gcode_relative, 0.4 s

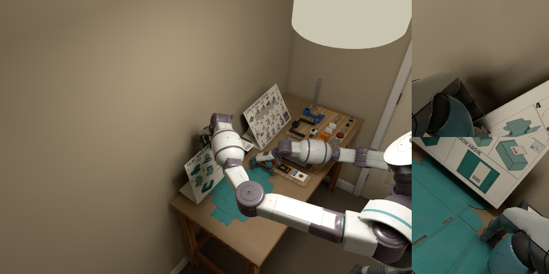R 799 -129 8, 3 1 -100, 96 29 3, 114, tips 21 -12 152, 30 121 155, 6 124 154. L 974 137 309, -7 -1 -100, -98 -16 7, 0, tips 21 -46 153, 29 -63 155, 6 -65 154. Base. Camera 35 973 1493, 56 -49 -66, -71 -70 -8

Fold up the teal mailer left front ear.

T1 G91 G1 X0.0 Y0.0 Z0.0 A0.0 B0.0 C0.0 S110.0
T1 M100 (thumb) -0.1 -3.5 -0.8
T1 M100 (index) -0.1 2.1 -1.1
T1 M100 (middle) 0.1 1.2 0.0
